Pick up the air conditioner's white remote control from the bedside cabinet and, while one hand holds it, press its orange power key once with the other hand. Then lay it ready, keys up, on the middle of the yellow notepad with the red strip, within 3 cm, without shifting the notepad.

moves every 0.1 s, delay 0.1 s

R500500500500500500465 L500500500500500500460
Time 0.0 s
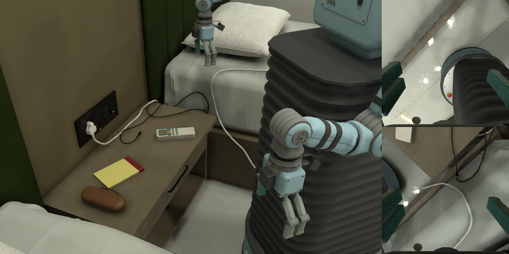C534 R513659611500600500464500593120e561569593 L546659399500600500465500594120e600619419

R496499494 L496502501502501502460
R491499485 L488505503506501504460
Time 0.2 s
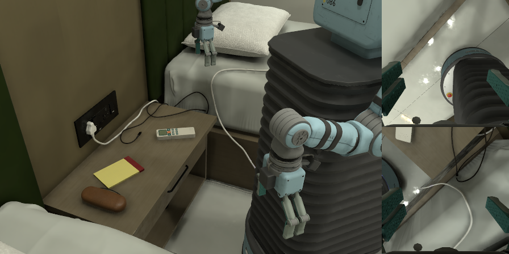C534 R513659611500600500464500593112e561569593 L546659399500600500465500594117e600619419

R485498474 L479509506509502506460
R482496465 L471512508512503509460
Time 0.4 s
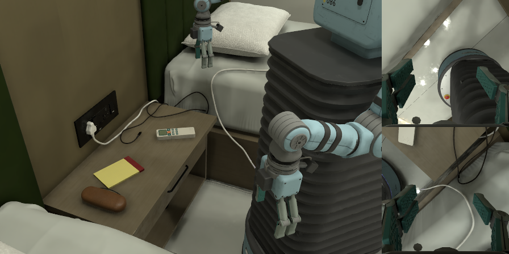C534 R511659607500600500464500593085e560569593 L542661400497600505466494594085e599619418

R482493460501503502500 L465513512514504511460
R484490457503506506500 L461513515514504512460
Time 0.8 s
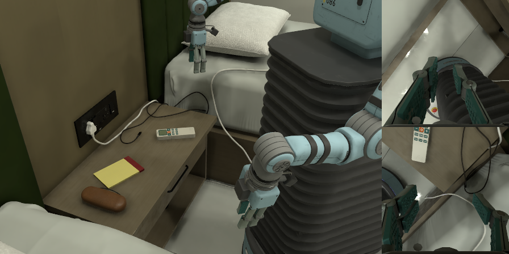C534 R504656592497600504469495595085e559570592 L530666405486597522473475593024e593616413

R493486457502508508500 L457513518513504514500
R494486456502509508500 L456513519513504514500
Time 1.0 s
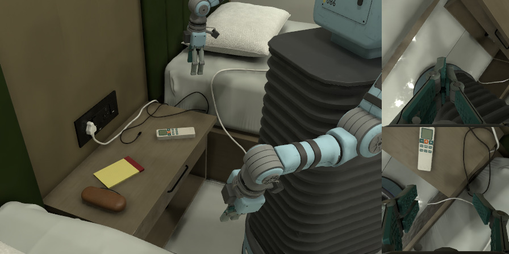C534 R502653582490599508476489597085e559568593 L519670410478591534479461590000e589614412

R496487461501508507500 L461512516511503513500
R497489469501506506500 L470509512508501510500
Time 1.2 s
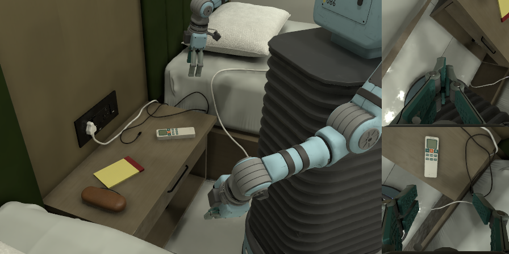C534 R501649572484598511483486598085e559570593 L510673414472585544486451586000e582610410

R498494480500503503500 L482505506504500507500
hold
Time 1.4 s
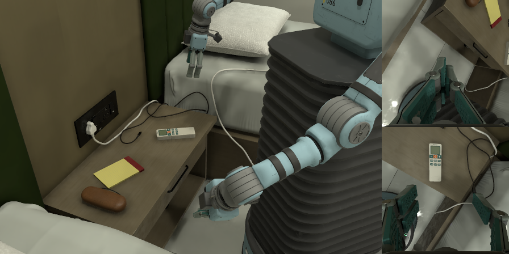C534 R500647567481597513488485598085e560574591 L505675416468581549490446583000e576605408

R501500498499500500500
R501500500
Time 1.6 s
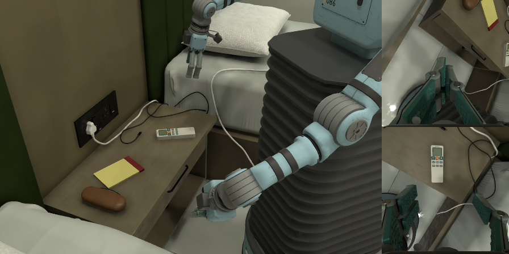C534 R500647566481597513488485598085e560578590 L504675416466580549491445583000e573603408

L500500500
hold
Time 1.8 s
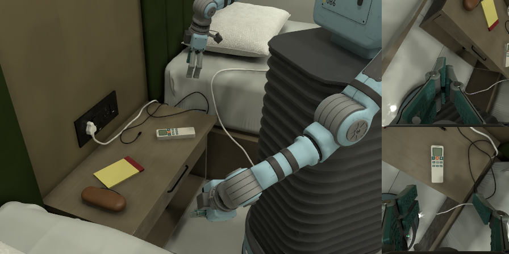C534 R500647566480597512488485598085e560577590 L504675416466580549491445583000e574603408

R500501500
R500502500
R500504500e500504500 L500499500e503507500
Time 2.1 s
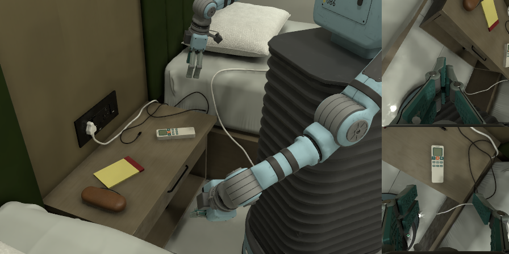C534 R500647566481597512488485598085e560577590 L504675416466580549491445583000e574603408

R500506500e499505501 Le505512501
R500508500e499508501 Le505515501
